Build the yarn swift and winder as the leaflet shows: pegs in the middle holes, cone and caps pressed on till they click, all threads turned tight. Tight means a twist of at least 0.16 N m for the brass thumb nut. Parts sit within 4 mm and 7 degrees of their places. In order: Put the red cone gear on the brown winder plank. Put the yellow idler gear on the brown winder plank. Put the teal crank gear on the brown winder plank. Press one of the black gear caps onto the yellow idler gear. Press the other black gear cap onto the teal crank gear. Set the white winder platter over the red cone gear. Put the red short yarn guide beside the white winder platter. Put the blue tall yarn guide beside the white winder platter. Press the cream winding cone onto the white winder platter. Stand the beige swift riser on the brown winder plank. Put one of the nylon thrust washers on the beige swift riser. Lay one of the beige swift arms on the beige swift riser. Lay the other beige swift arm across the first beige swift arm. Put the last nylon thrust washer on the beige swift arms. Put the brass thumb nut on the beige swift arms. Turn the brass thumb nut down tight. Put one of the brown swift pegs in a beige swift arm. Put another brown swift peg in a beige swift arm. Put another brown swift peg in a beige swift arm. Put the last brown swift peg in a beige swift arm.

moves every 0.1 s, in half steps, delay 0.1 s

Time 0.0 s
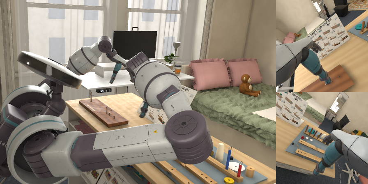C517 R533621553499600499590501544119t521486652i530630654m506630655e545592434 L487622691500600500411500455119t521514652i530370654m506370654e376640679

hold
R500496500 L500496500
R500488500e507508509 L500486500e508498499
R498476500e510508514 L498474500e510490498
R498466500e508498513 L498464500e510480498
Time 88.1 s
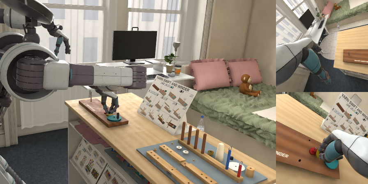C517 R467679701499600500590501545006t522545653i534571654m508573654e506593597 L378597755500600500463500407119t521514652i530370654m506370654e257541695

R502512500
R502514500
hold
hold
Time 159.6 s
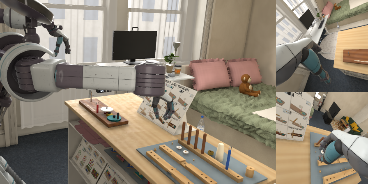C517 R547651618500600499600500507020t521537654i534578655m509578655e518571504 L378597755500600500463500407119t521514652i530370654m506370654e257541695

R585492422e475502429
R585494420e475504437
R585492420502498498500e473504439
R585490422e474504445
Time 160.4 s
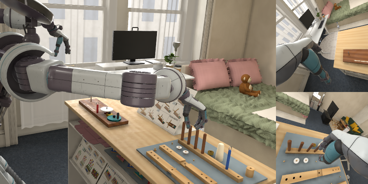C517 R584648586499600500600501509020t521537654i534578655m509578655e509573480 L378597755500600500463500407119t521514652i530370654m506370654e257541695

R587490421
R585490422
R581500422
R582496426500498498500e499502496
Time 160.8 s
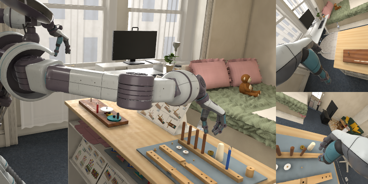C517 R602646569499600500600501510020t521537654i534578655m509578655e507574476 L378597755500600500463500407119t521514652i530370654m506370654e257540696

R571502436
R554508450
R533510469
R514514486
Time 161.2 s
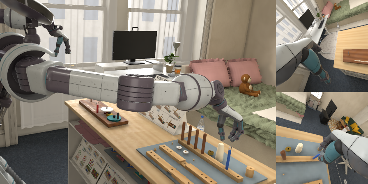C517 R617647556499600500599501511020t521537654i534578655m509578655e507575475 L378597755500600500463500407119t521514652i530370654m506370654e257541695

R503512496
hold
hold
R500500500
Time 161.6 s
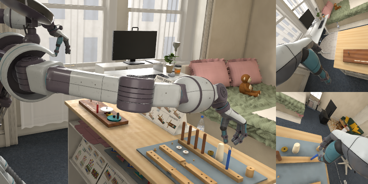C517 R619649554500600500599500511020t521537654i534578655m509578655e507576476 L378597755500600500463500407119t521514652i530370654m506370654e257541695

hold
hold
R500504502
R502508502
R504520503
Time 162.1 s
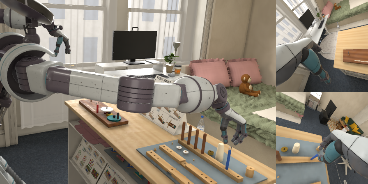C517 R619649554500600500599500511020t521537654i534578655m509578655e507576476 L378597755500600500463500407119t521514652i530370654m506370654e257541695

R504534503
R502554502e505510509
R502566502e506512511
R502572500e508518513
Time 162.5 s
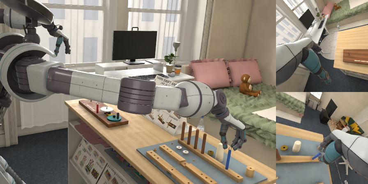C517 R619658554500600500599500511020t521537654i534578655m509578655e508577477 L378597755500600500463500407119t521514652i530370654m506370654e257541695

R500572500e506522511
R500554500
R500542500
R500522500
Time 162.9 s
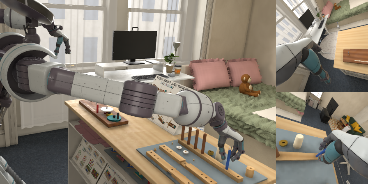C517 R620671554500600500599500511020t521537654i534578655m509578655e509581480 L378597755500600500463500407119t521514652i530370654m506370654e257541695

R500510500
hold
hold
Rt500504500i500498500m500498500
Rt500507500i500494500m500495500
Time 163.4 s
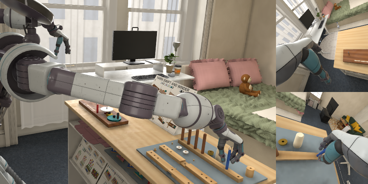C517 R620673554500600500599500511020t521537654i534578655m509578655e510582481 L378597755500600500463500407119t521514652i530370654m506370654e257541695

Rt500507500m500495500
Rt500506500i500494500m500494500
Rt500506500i500494500m500494500
Rt500506500i500494500m500494500
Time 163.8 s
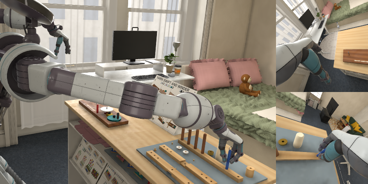C517 R620673554500600500599500511006t521545654i534571655m509572655e510582481 L378597755500600500463500407119t521514652i530370654m506370654e257541695

Rt500501499i500494499m500499499
Rt500505498i499498499m500498498
Rt501509497i499498499m500496498
Rt501508498i499500500m500497499
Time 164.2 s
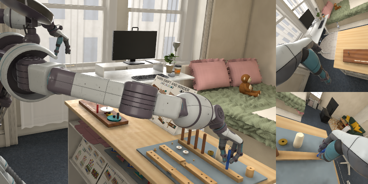C517 R620673554500600500599500511002t521546654i534568655m509571655e510582481 L378597755500600500463500407119t521514652i530370654m506370654e257541695

Rt501506498i499499499
Ri499498499m499496498
hold
hold
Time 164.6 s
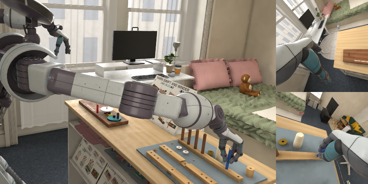C517 R620673554500600500599500511002t521547653i534569655m509570655e510582481 L378597755500600500463500407119t521514652i530370654m506370654e257541695

R500496500
R500488500
R498472502
R493456505
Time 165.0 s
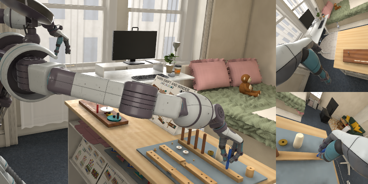C517 R620672554500600500599500511002t521547653i534569655m509570654e509582480 L378597755500600500463500407119t521514652i530370654m506370654e257541695

R483442518
R468436534500498500500e495476491
R455432552e495470493
R443432564t500507498i500497499e498474498
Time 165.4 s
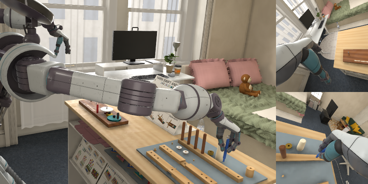C517 R615659559500600500599500511002t521547653i534569655m509570654e508579478 L378597755500600500463500407119t521514652i530370654m506370654e257541695

R436434571e500476502
R436434573i499496499
R438436575500498502500t500507498
R434448575i499497499
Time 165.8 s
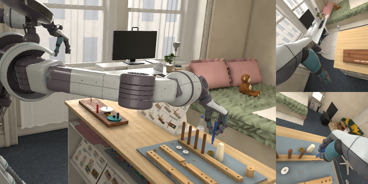C517 R604647572501600500599499511001t521547653i534568655m509570654e508573477 L378597755500600500463500407119t521514652i530370654m506370654e257540695

R431462578e512482524
R428478582e515478533
R426498586500498502500e518484539
R426504588
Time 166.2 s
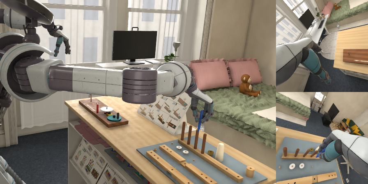C517 R587638590500600500599500512001t521547653i534568655m509570654e510570482 L378597755500600500463500407119t521514652i530370654m506370654e257541695

R424518587
R424516587e524494556
R424514587500498500500e523492560
R424512587e523496562
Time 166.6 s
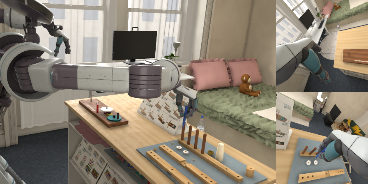C517 R571641609500600500599500513001t521547653i534568655m509570654e514569492 L378597755500600500463500407119t521514652i530370654m506370654e257541695

R424514587500498502500e523496572
R424516587e522496578
R424512587e520498580
R424514587500498500500e518498582
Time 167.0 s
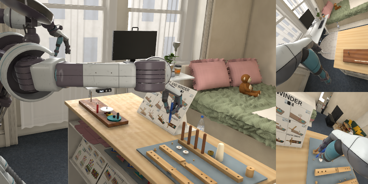C517 R555644627500600500599500514001t521547653i534568655m509570654e519568507 L378597755500600500463500407119t521514652i530370654m506370654e257541695

R424516587e515498585
R422516587e512500589
R422514587500498500500e509504595
R424514587e505506598
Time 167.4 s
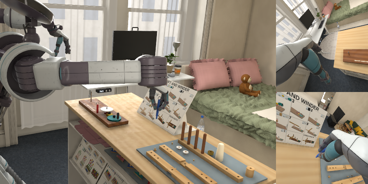C517 R538647645500600500599500515001t521547653i534568655m509570654e522568525 L378597755500600500463500407119t521514652i530370654m506370654e257541695

R424514587e501506599
R424512587e496506601
R422518585500498502500e492512602
R424514587e488510601
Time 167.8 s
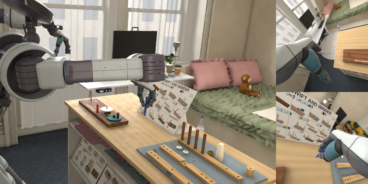C517 R522650663500600500599500516001t521547653i534568655m509570654e522569547 L378598755500600500463500407119t521514652i530370654m506370654e257541696

R424512587e482510604
R424516585500498500500e478514604
R424512587e472512603
R424516587e468516600
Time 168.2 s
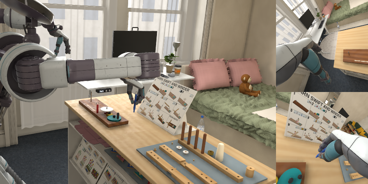C517 R505653681499600499599501517001t521547653i534568655m509570654e518571568 L378597755500600500463500407119t521514652i530370654m506370654e257541695

R424512587e462516601
R422514585500498498500e456516600
R422514585e453516596
R424514585502498500500e449516591
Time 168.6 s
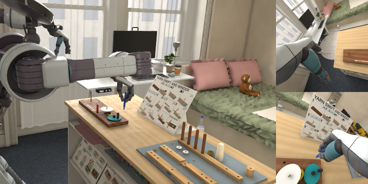C517 R489656699500600499598500518001t521547653i534568655m509570654e510575590 L378597755500600500463500407119t521514652i530370654m506370654e257541695

R429516580e448518585
R436512573e448516577
R444510562e454526562
R453508551e465548545
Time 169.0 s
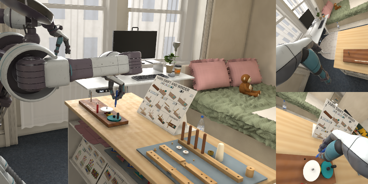C517 R476659714499600499598501518001t521547653i534568655m509570654e499578608 L378597755500600500463500407119t521514652i530370654m506370654e257541695

R468512536e475564529
R480516523e483564516
R490522513502498498500e489560504
R493534505t499506499e492562499
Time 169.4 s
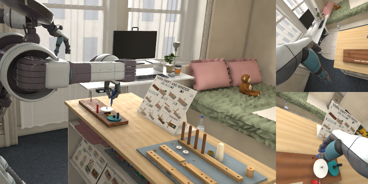C517 R468661723499600500598501518001t521547653i534568655m509570654e493589615 L378597755500600500463500407119t521514652i530370654m506370654e257541695

R498532502t499507498e494546497
R500526500500500500500t499505499i500498499m500497499
hold
R502506498
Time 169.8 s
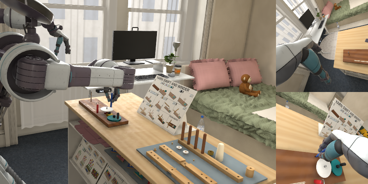C517 R467668723499600500598501519002t520547654i534568654m509570655e491599615 L378597755500600500463500407119t521514652i530370654m506370654e257541695

Rt500505498
hold
hold
hold
